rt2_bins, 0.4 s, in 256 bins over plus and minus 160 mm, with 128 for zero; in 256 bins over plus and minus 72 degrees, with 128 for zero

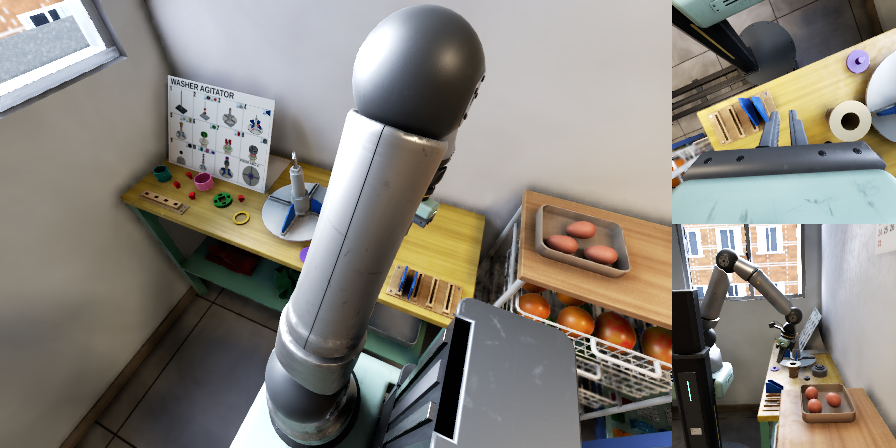R 7 -362 146, 11 32 -94, 95 -30 1, 14. Camera -37 80 712, 25 -58 -77, -92 -40 0

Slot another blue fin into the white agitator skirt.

0 93 140 104 128 128 155 223
